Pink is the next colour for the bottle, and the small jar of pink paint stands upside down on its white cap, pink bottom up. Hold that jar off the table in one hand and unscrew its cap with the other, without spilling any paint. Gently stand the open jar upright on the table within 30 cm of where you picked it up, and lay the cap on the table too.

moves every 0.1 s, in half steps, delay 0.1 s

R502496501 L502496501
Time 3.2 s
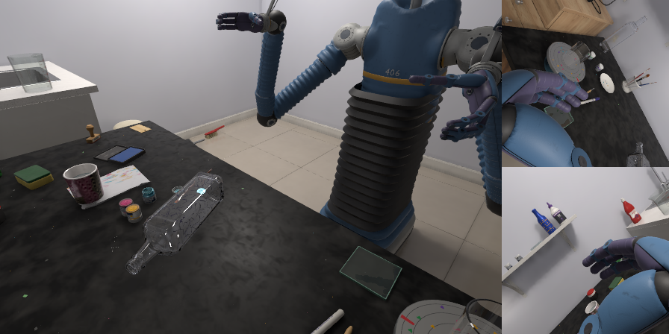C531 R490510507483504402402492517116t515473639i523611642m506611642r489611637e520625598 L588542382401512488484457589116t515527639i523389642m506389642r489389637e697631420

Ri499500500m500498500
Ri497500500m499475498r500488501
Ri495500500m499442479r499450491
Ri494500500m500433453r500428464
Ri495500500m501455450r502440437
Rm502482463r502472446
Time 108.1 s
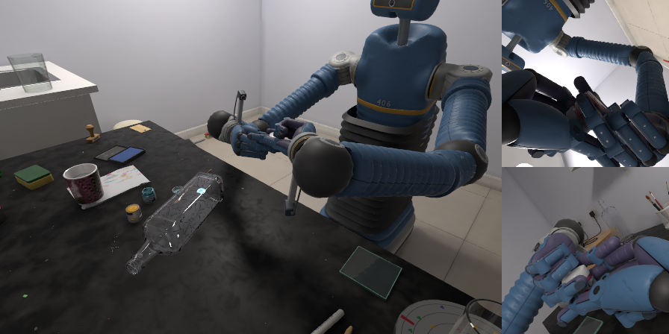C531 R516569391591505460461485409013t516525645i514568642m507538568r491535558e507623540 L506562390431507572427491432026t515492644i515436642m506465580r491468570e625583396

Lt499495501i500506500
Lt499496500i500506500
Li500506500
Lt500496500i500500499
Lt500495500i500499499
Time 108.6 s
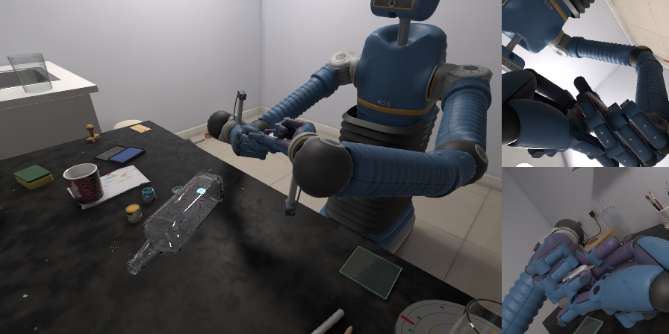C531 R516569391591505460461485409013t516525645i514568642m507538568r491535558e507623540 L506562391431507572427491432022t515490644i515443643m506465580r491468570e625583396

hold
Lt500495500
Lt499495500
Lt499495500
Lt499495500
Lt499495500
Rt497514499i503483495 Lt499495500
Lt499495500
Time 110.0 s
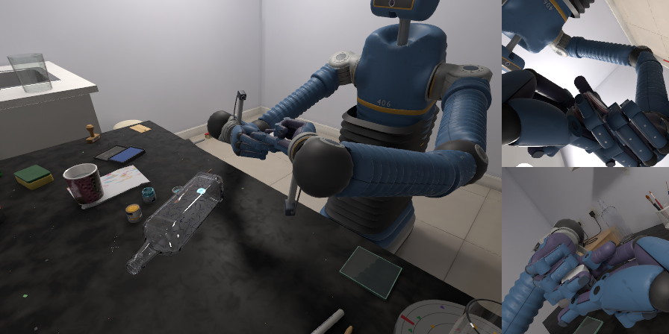C531 R516569391592505460461485409013t516525645i516568642m507538568r491535558e507623540 L506562391431507572427491432015t516482644i515441642m506464580r491468570e625583396

Lt499493500i500506498m500502500r500500499
Lt500486501i501513496m500501497r500500496
Lt500480500i502518493m500500496
Lt500488500i501511496m500500496r500500496
Lt499496500i500505499m501500496r500499496
Lm501500496
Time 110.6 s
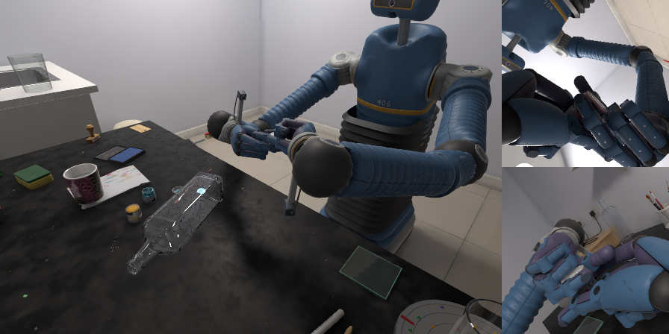C531 R516569391592505460461485409013t515526645i516568642m507538568r491535558e507623540 L505562391431507572427491432009t516477645i515444641m506463577r491468566e625583396

Lr500499497
Li501506498m500500496r500499497
Rt499513499
Lm500500496r500499497
hold
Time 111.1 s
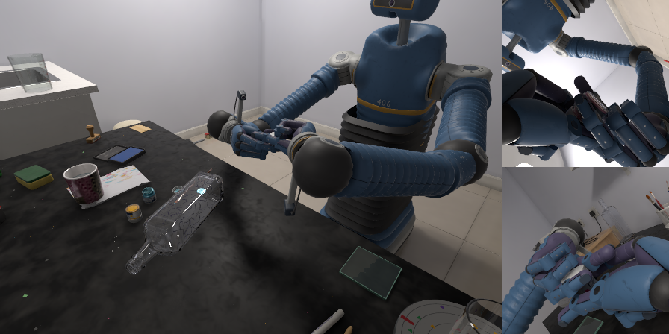C531 R516569391592505460461485409013t516525645i516568642m507538568r491535558e507623540 L505562391431507572427491432010t516478645i515443641m506463574r491466561e625583396

Lm500500496r500499498
hold
L503496499m500500496r500498499
hold
Li501507498m501500496
L503498502t499493499i501509497
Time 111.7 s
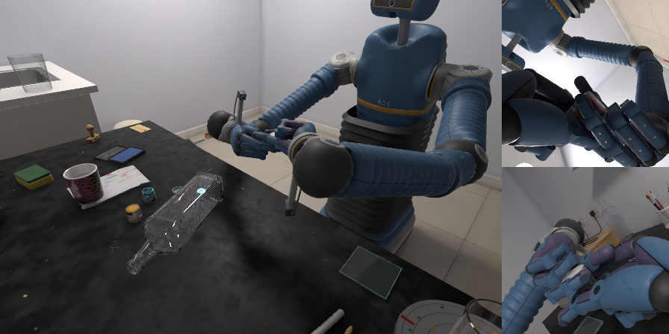C531 R516569390592505460461485409013t516526645i516569643m507538568r491535558e507623540 L506562390431507572427491432010t516478645i515443641m506462571r491464558e625583396

Lt499491500i501510497
Lt499495500i500505499m500500499
Lt500500501i500500501m500501500
Lt500501500i500499500
Lt500501500
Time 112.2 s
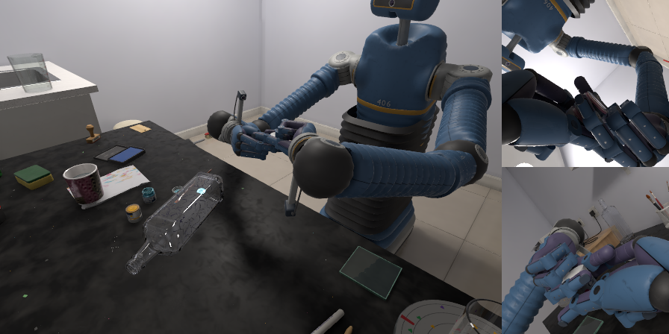C531 R516569390592505460461485409013t516526645i516568642m507538568r491535558e507623540 L506562390431507572427491432011t516478646i515442642m506462570r491464558e625583396

Lt500502500i501500499
Rt500513499 L502496501i501499500
Lt499505500i500497500
Lt499506500i499497500
Lt499507499
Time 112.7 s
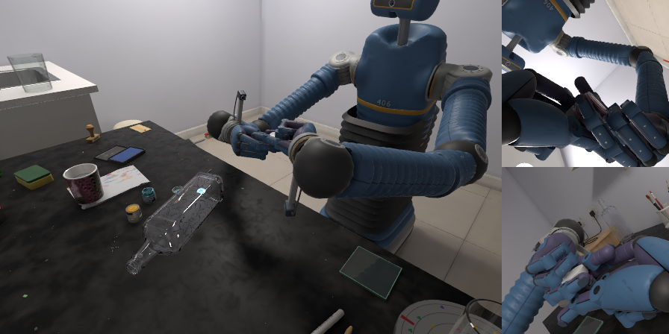C531 R516569391592505460461485409013t516525645i516568642m507538568r491535558e507623540 L506562390431507572427491432013t516479646i516439642m506463571r491464558e625583396

Lt499507499i500499500m500499500
L501498503503500499500
L501500503506500494500t500505499
L501500503506500494500t500501499i500502501m500503510r500505513
Lt500499499i500504500
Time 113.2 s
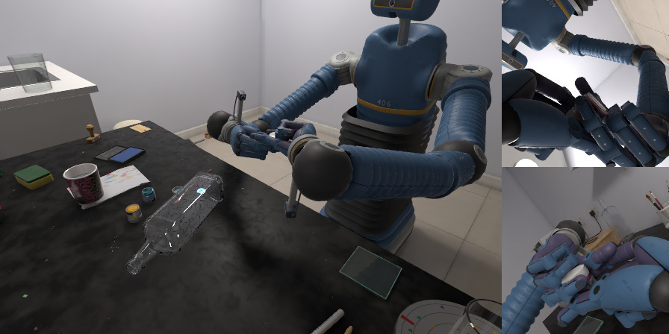C531 R516569391592505460461485409013t516525645i515568642m507538568r491535558e507623540 L506562390432507573427494432019t515484645i515437642m506462571r491464558e625583396

Lt500497499i500504500
Lt500496500i500505500
Lt500495500i500502500
Li500504498m501502503
Lt500489501i501511496m501501499r500499497
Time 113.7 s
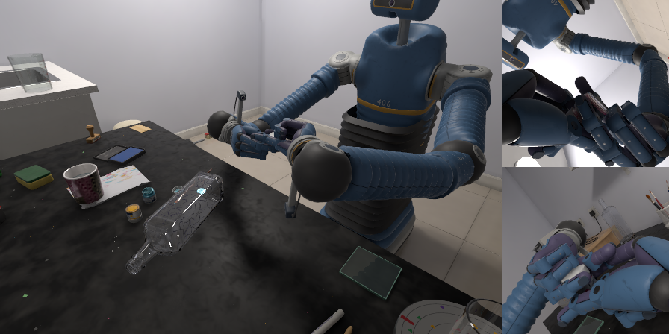C531 R516569391592505460461485409013t516525645i515568642m507538568r491535558e507623540 L506562390432506573427495432014t515481645i515441643m506464577r491469571e624584397

Lt501481500i502517493m501500497r500500496
Lt501480500m500500496r500500496
Lt500482499i501515494m500500496r500499496
Li501514495m500500496r500499496
Lt500485499r500499496
